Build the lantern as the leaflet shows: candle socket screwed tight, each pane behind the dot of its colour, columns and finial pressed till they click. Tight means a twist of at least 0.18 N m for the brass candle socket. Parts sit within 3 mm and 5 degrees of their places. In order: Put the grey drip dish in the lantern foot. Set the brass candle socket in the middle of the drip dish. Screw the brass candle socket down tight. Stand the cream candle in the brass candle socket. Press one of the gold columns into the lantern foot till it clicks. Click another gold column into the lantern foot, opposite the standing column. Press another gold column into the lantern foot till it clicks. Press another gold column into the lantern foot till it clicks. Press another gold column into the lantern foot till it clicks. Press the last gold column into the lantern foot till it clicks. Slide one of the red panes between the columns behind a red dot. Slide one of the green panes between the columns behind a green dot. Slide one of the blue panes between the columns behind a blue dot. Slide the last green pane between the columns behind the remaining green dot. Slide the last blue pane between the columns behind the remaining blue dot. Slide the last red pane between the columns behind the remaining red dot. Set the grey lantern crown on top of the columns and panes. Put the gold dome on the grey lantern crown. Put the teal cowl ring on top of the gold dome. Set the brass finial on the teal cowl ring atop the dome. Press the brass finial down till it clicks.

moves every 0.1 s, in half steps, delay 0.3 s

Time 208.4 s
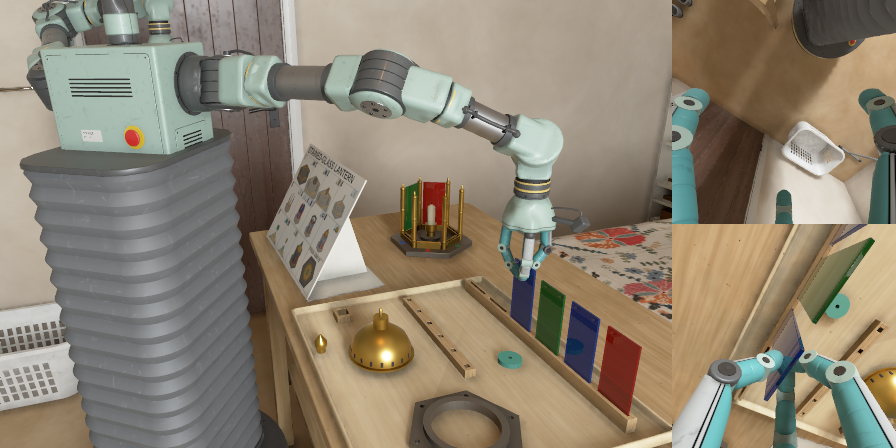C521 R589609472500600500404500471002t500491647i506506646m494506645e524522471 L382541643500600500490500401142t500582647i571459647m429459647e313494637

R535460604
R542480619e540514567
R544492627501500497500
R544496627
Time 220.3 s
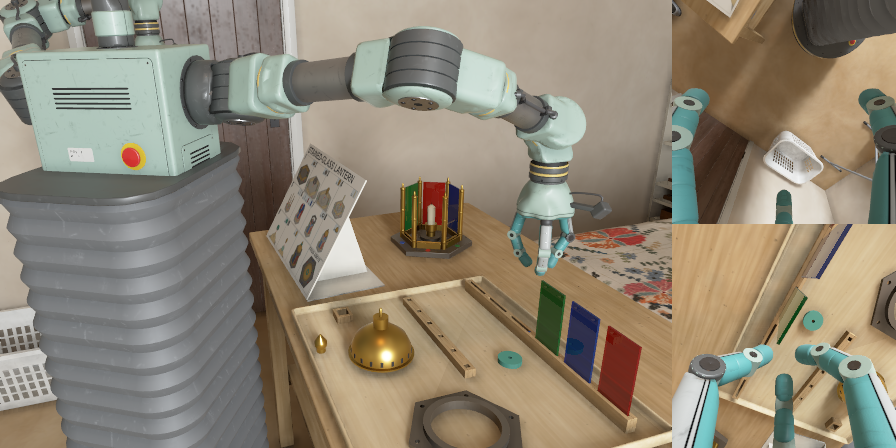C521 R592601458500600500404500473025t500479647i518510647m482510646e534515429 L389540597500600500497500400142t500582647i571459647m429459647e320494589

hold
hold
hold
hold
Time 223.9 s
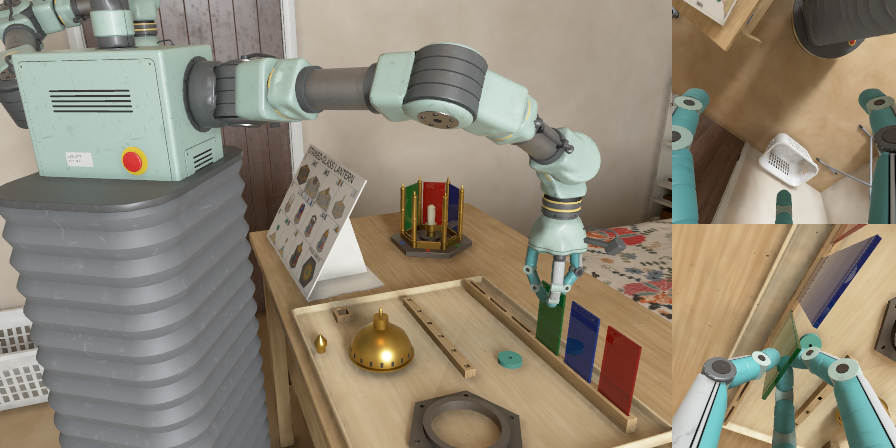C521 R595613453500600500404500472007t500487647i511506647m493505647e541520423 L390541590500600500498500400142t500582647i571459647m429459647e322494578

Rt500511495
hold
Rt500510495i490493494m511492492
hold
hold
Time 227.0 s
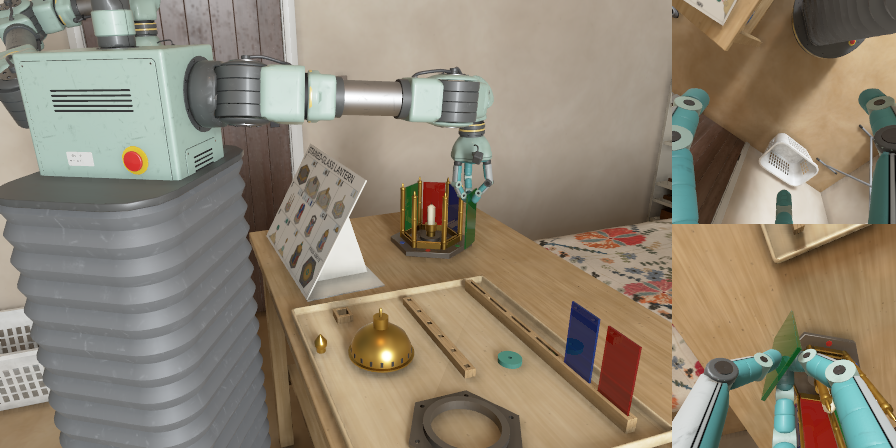C521 R583602563502600497420504560001t500489646i507504645m495504646e555535499 L390541591500600500498500400142t500582647i571459647m429459647e321494578

R493518525
R496510508
hold
hold
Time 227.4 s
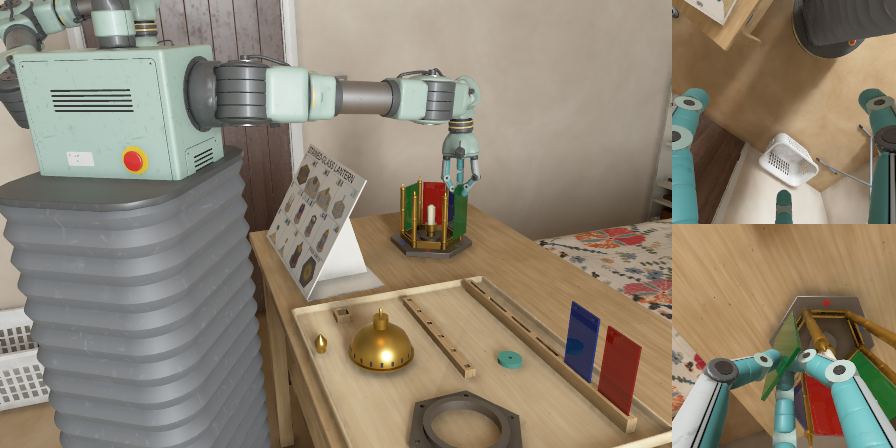C521 R581605577503600496427504568001t500489646i507504645m495504646e549537514 L390541591500600500498500400142t500582647i571459647m429459647e321494578

hold
hold
R491496505498500501500
R485498513496500501500
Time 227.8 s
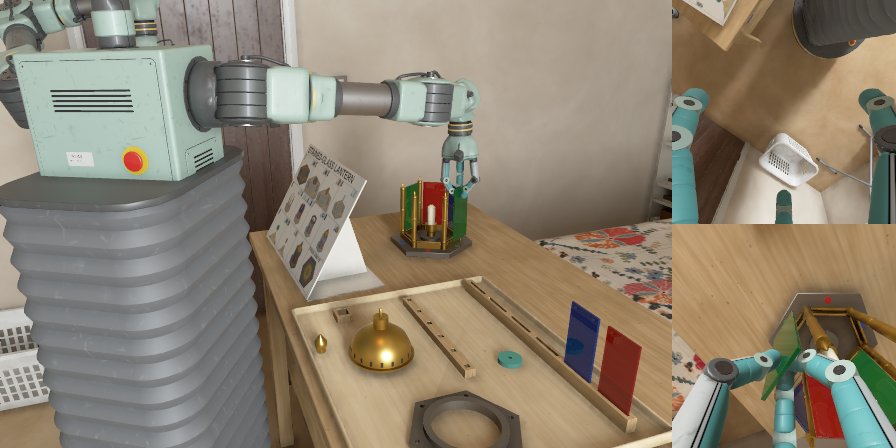C521 R581605577503600497427504569001t500489646i507504645m495504646e549538515 L390541590500600500498500400142t500582647i571459647m429459647e321494578

R481498519
R479498519496500501500
R481498514
R484500509
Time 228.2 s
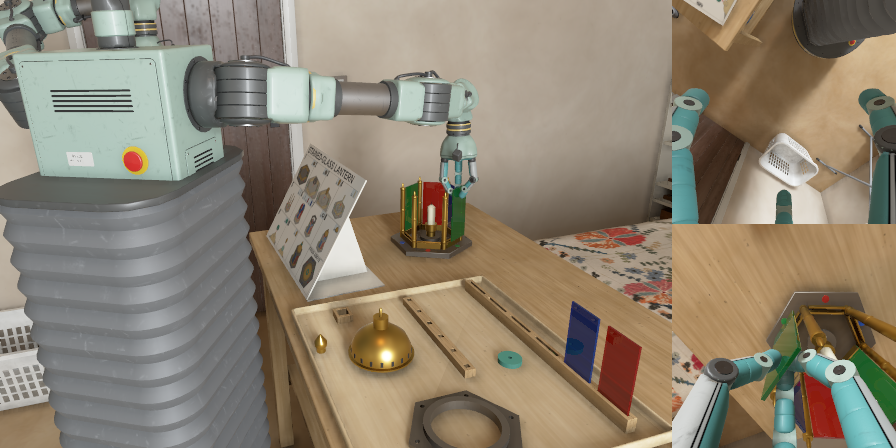C521 R580606578502600496427505569001t500489646i507504645m495504646e549538516 L390541590500600500498500400142t500582647i571459647m429459647e321494578

R490500503
hold
hold
hold
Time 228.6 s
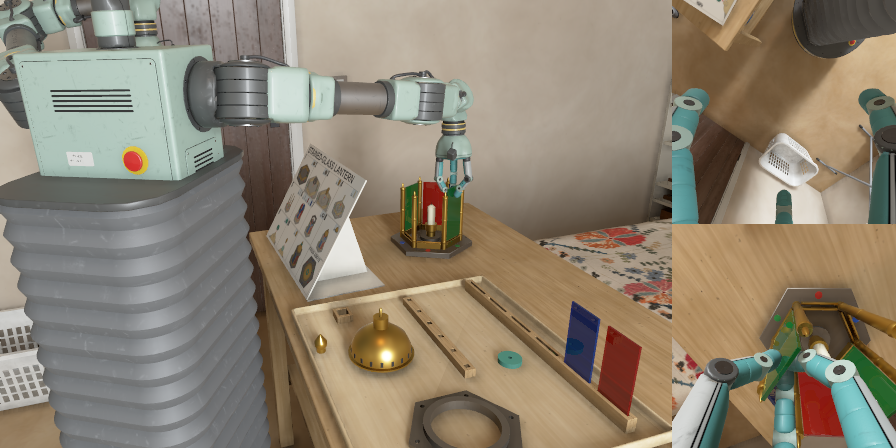C521 R578606581502600494427505569001t500489646i507504645m495504646e547538520 L390541591500600500498500400142t500582647i571459647m429459647e321494578

R497500497
R497502497
R497508497
R497510497
R497514497
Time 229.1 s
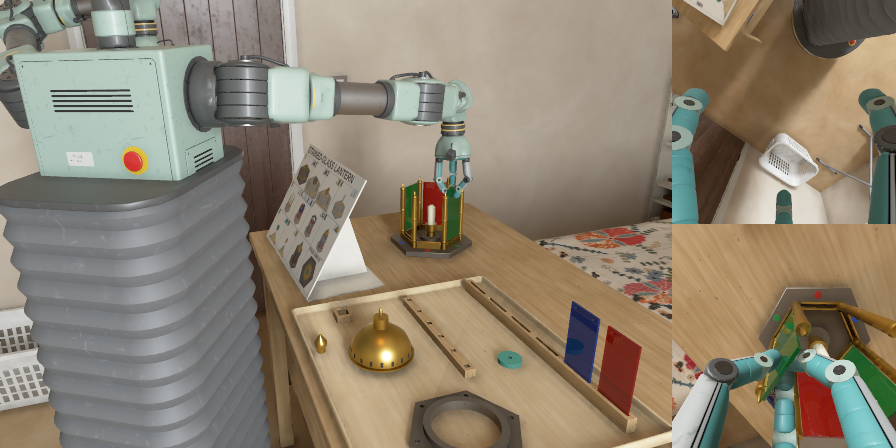C521 R577607581502600494427505568001t500489646i507504645m495504646e546538521 L390541590500600500498500400142t500582647i571459647m429459647e321494578

R497514497
R497514497
R497510497
hold
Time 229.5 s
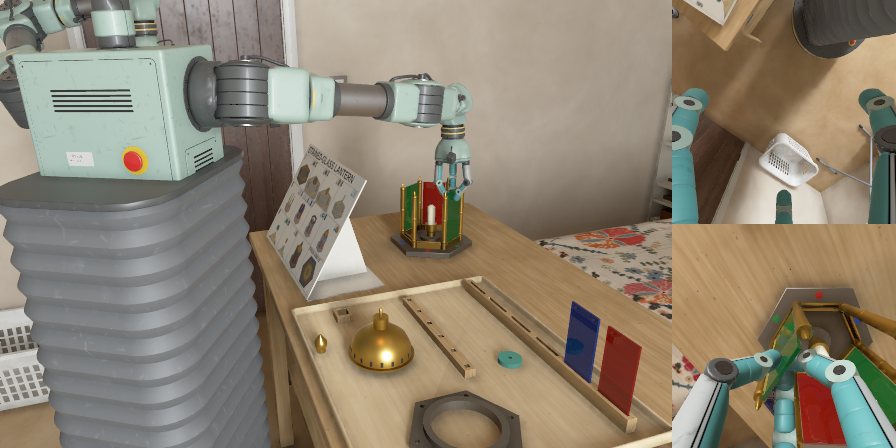C521 R577609581502600494427505568001t500489646i507504645m495504646e546540521 L390541590500600500498500400142t500582647i571459647m429459647e321494578

R495500497
hold
hold
hold
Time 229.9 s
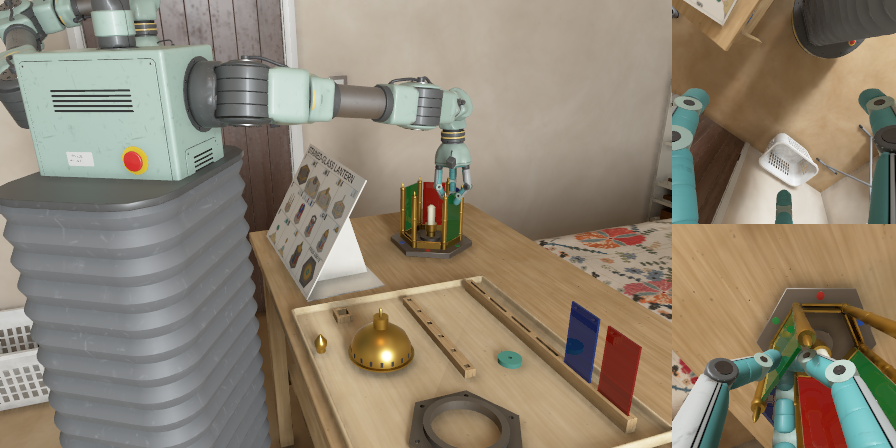C521 R577611581502600494427505569001t500489646i507504645m495504646e545541521 L390541590500600500498500400142t500582647i571459647m429459647e321494578

R499498496
Rt500508496i492495495m508494494
Rt500503499i497498499m503498499
Rt500499500i501500500m499500500
Rt500498500i502501500m498501500 L497498499
Rt500498500
hold
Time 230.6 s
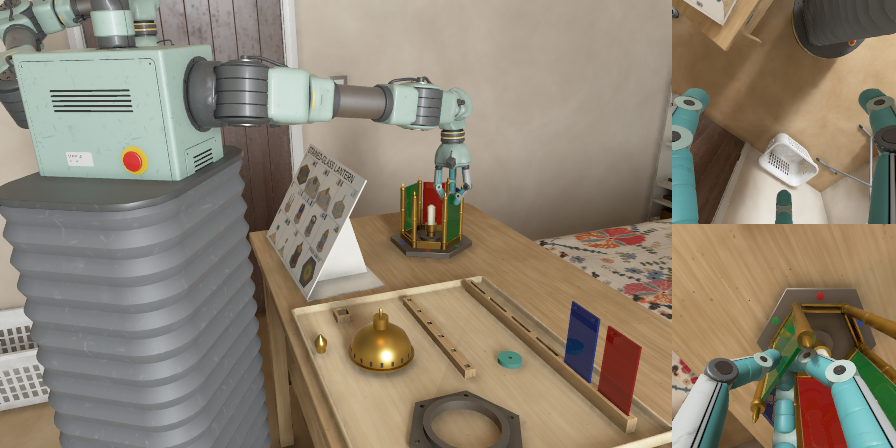C521 R577611581502600494427505569003t500488647i507505646m494505646e546541521 L390541590500600500498500400142t500582647i571459647m429459647e321494578

Ri501500500m499500500
hold
Rt500497500i503502500m496502500
Rt500492500i508504501m491505501
Rt500494500i508504501m491505501
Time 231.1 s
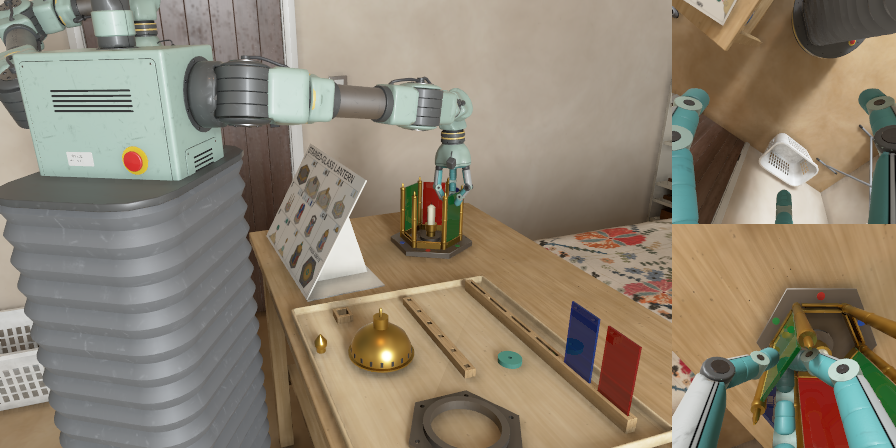C521 R578612581502600494427505568007t500486647i509506645m492506646e546541521 L390541591500600500498500400142t500582647i571459647m429459647e321494578

Ri506503501m493503501
hold
hold
hold
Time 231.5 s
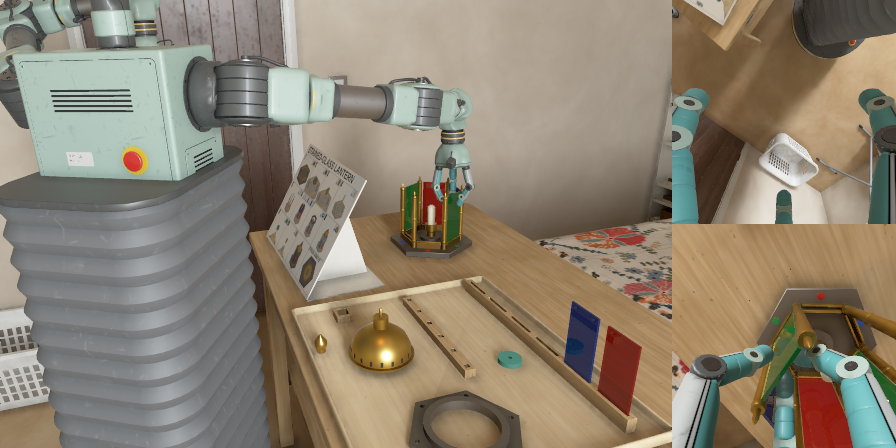C521 R578611581502600494427505568023t500479647i516510646m484510647e546541521 L390541591500600500498500400142t500582647i571459647m429459647e321494578

hold
hold
R497478497
R497460497
R497440497
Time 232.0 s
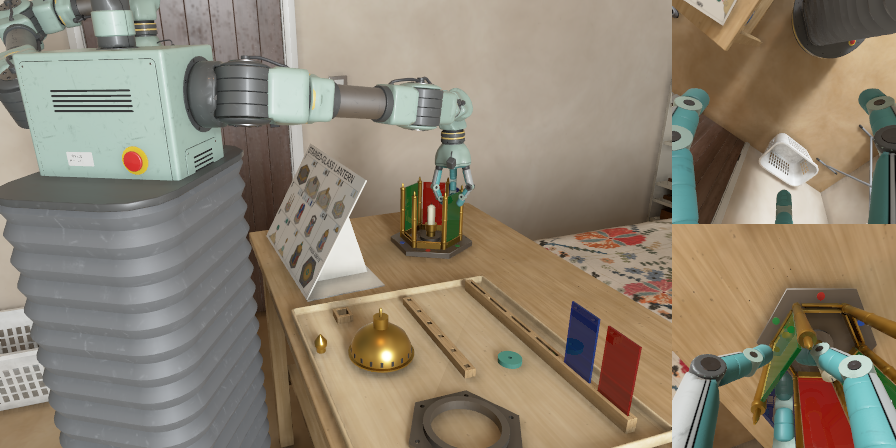C521 R578611581502600494427505568025t500479647i518510646m482510647e546541521 L390541591500600500498500400142t500582647i571459647m429459647e321494578

R497434490
R500432466500494500500
R507436435501488502500
R513454400501480502500
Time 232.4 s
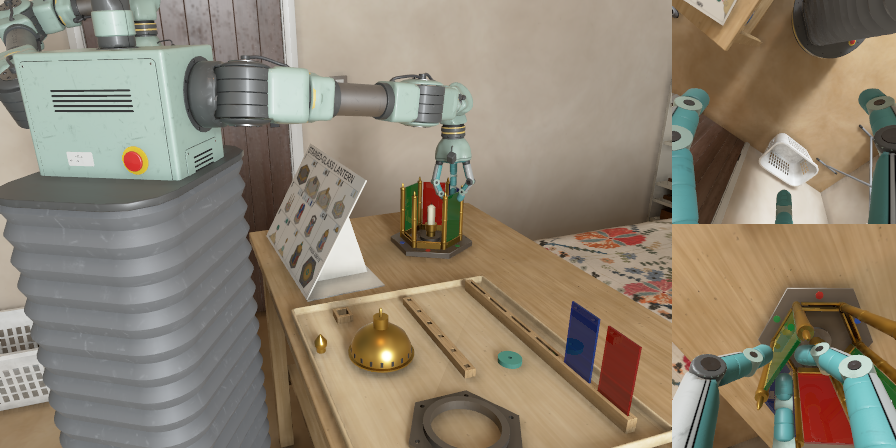C521 R578607581502600494427505569025t500479647i518510646m482510647e546538520 L390541591500600500498500400142t500582647i571459647m429459647e321494578

R516476378501476502500
R518494364501472502500
R520500362501472502500
R518502362501472504500
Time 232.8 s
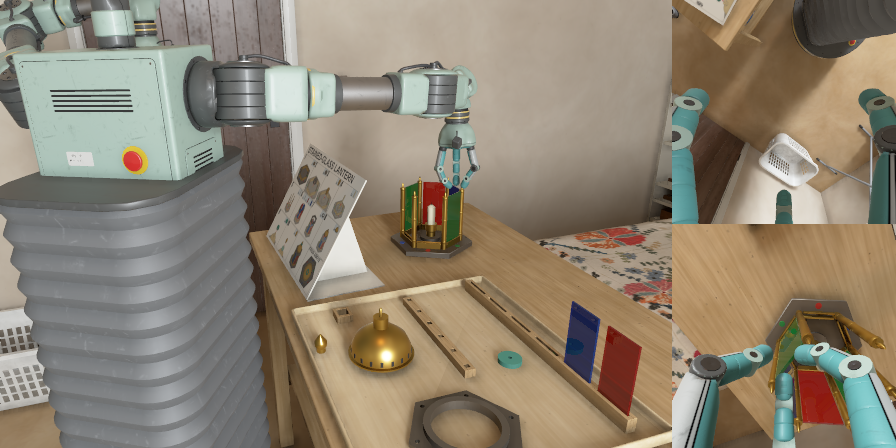C521 R579597573502600495424505564025t500479647i518510646m482510647e552533509 L390541591500600500498500400142t500582647i571459647m429459647e321494578

R518502362501472504500
R518502362501472502500
R519502360501472502500
R520500362501472502500
